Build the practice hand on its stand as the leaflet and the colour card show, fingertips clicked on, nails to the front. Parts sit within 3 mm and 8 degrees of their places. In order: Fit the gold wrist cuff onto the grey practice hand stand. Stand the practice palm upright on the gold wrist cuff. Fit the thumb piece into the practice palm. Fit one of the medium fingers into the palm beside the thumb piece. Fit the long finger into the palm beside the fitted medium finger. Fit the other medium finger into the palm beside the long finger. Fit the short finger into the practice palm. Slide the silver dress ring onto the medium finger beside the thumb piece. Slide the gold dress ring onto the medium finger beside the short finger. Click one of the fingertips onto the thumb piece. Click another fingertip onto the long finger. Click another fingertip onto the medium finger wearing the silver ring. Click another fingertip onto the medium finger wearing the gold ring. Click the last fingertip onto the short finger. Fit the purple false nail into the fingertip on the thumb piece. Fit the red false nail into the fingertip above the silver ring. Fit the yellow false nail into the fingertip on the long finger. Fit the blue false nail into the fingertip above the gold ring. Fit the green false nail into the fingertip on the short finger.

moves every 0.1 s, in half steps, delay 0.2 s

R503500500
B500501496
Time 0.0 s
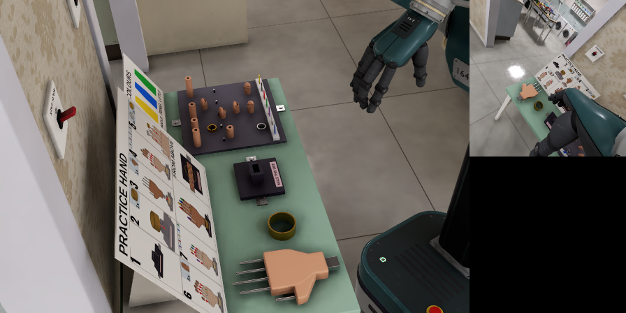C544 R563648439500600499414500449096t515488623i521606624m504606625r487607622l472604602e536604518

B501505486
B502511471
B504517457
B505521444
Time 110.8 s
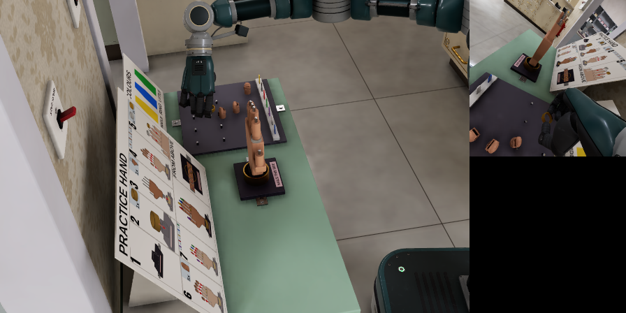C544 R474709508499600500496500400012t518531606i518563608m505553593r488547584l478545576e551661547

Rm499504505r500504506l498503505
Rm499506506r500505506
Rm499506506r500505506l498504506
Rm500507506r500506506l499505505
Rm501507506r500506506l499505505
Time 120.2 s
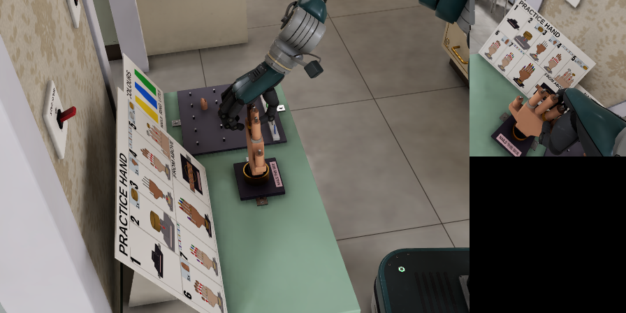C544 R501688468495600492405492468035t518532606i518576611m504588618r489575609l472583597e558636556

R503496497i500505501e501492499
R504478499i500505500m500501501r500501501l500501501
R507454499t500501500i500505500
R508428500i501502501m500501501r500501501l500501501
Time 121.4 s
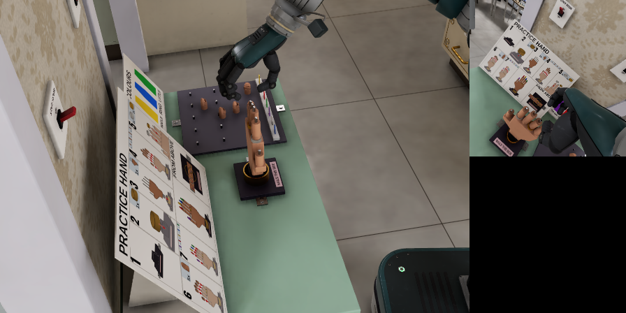C544 R502667468494599492406492468040t518533606i521582614m504593621r489579613l472588598e561625556

Rt500497503i500502504m500495500r500499500
Rt499486514i498511509m500479493r499489496l500493500
Rt497469518i495520509m501459476r500468480l502473496
Rt497461512i494520504m502457458r501465467l506455479
Rt499473504m503473462r501475460l507460464
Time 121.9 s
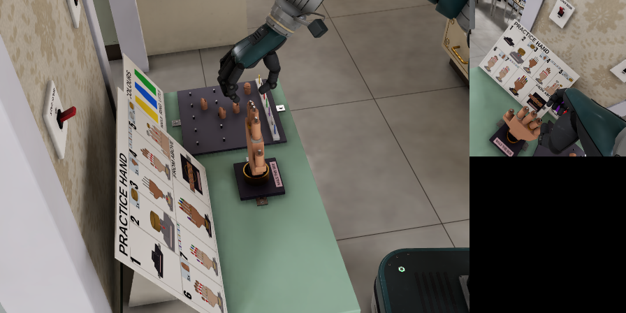C544 R502667468495599492406492468044t517525616i520589622m504580618r488573611l472585599e561625556

Rt500489500i498505499l504478469
Rt500493499m500498492l502494484
Rr501499496l501499496
Rl501500498
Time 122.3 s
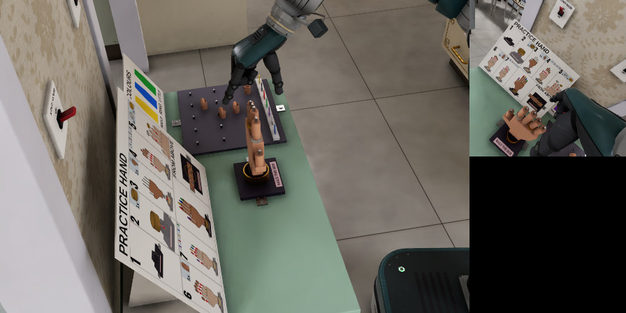C544 R502667468495599492406492468067t515492624i515605624m506544576r489541569l478539565e561626556

hold
R498500507503500500500t500504501i500496501r500500499l500500497
R489502524510502502500t500510501i500490501
R475512544517502504500t500515501i500488501
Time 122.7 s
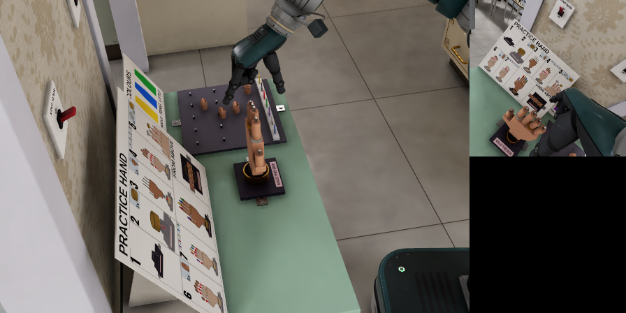C544 R502667468495600492406492468071t515488623i515604624m506544575r490540567l479539562e561626556

R466532564521504505500t500513500i500491499
R459552576525504507500t500512500i500491499
R457562580528504507500t500513500i500489500e505518514
R456562582528504507500t500514500i500487500e504514510
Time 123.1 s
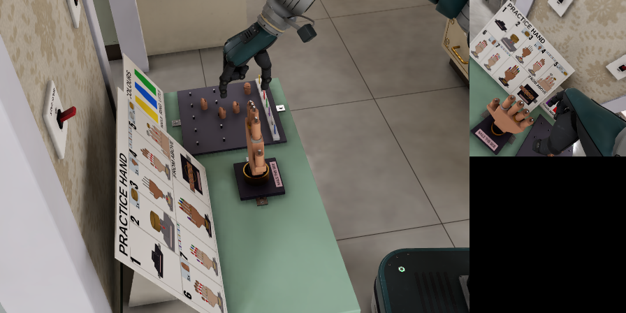C544 R497670477492600502405493469050t515502624i515591626m506544575r490540566l479539560e562626557

R457560580528504507500t500512500i500487500
R457560580528504507500t500510500i500488500
R457562580528504507500t500508500i500490500
R456562582528502507500t500507500i500495500
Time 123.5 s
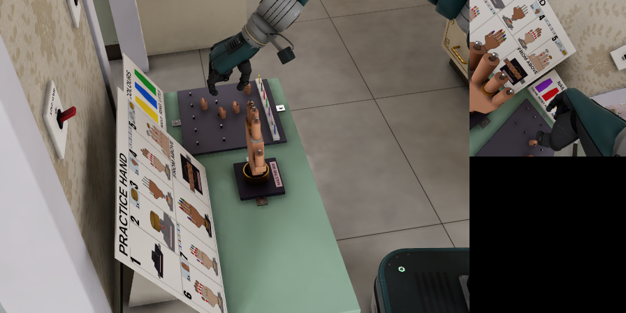C544 R488683495489597521405495471028t515518624i515576625m506544574r490540566l479539560e563630560

R456562582529502505500t500503500i500496500
R457562580528504507500t500499500i500499500e490524495
R458564579528504507500t500503499i500494499m500500499r500500499l500500499
R463560569525502507500t500501500i500499500m501500500r500501500
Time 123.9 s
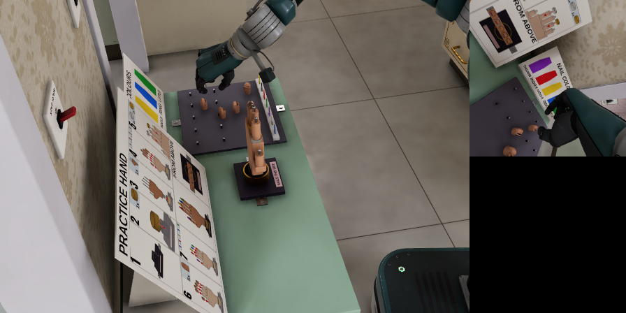C544 R477698515486589542404498473015t515526624i515567626m506544574r490540566l479539560e562636561

R475558547517502504500t500505499i500495499m500500499r500500499
R488548522508502503500t500500501i500502500m500500501r500500501
R497524506l500500501
hold
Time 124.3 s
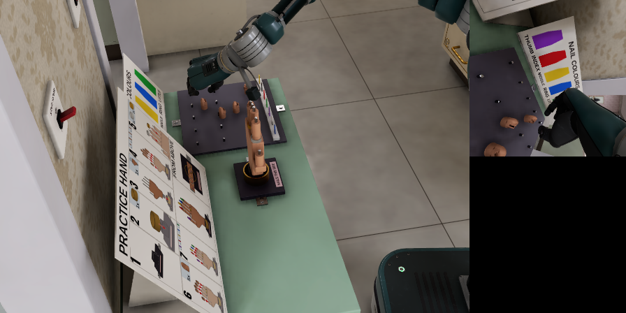C544 R470709528484582555403499474012t515527624i516565625m506544574r490540566l479539559e560642560

R503498497
hold
R501506499
R503522500500498500500
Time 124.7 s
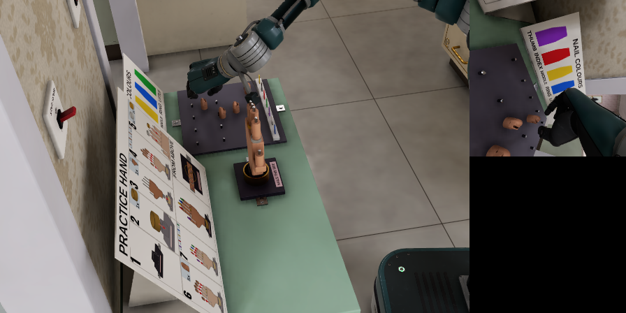C544 R469712529484581556403498475013t515527625i516566625m506544575r490540566l478539560e559644559

R503536500e495512494
R503540500501498499500e493514493
R500530497
R503518497
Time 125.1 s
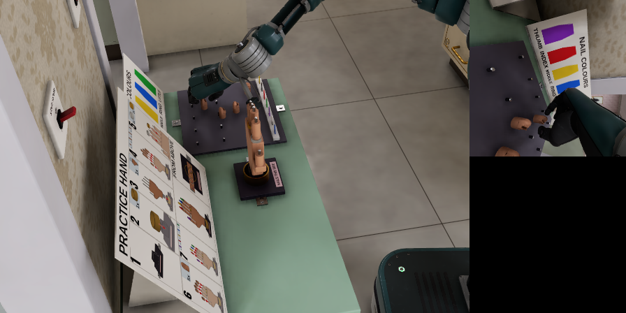C544 R469717529484581556404498474013t515527625i516566625m506544575r490540566l478539560e559645559

hold
Rt500500499
hold
hold
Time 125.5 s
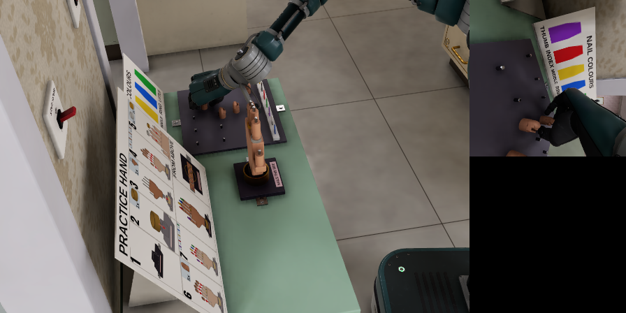C544 R469721529484581556404499473013t515527625i516566625m506544575r490540566l478539560e558647558

hold
R501496499
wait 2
R501498499
hold
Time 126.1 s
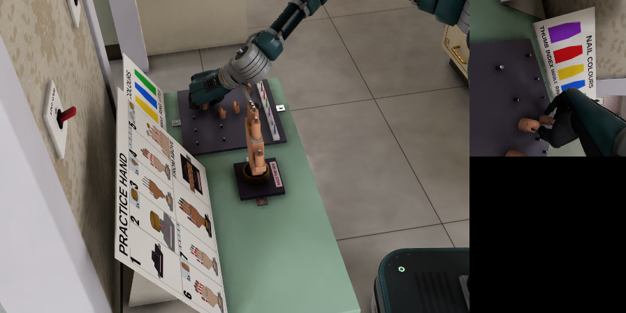C544 R469720529484581556404499473013t515527624i516566625m506544575r490540566l478539560e558647558

hold
Rt500504500i500497500
hold
Ri500496500
Rt500503500i500496500
Rt500503500i500496500
Ri500496500
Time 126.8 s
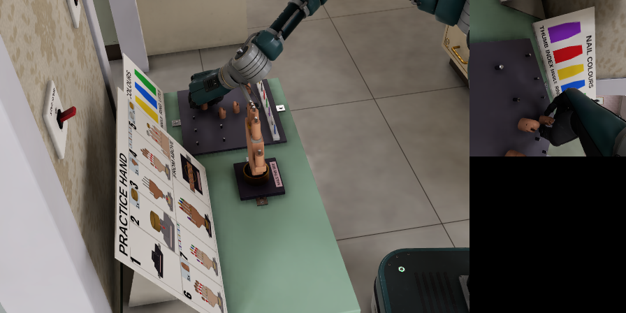C544 R469720529484581556404499473008t515530624i516564625m506544575r490540566l478539560e558647558

Ri500497499m500500499
Rt501513496i502487495m500500497r500500498l501501498
Rt502524491i504477490r500500497
R501496499t504528488i505475488m500500497l501500497
